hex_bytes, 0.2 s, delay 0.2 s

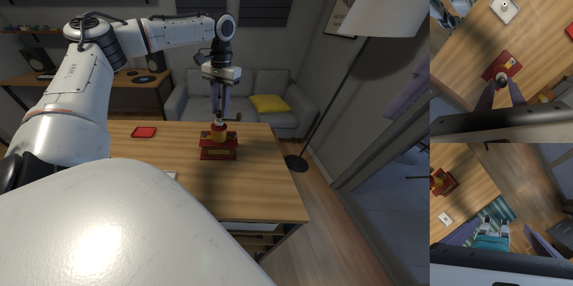R 247 74 92, 0 100 0, 68 0 -73, 128. L 18 285 500, -1 100 0, -77 0 63, 35. Base. Head 47 42. Camera 509, 0 67 74, 100 0 0

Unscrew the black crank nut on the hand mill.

800800800800800800000800800800800800800FF1800800800800800
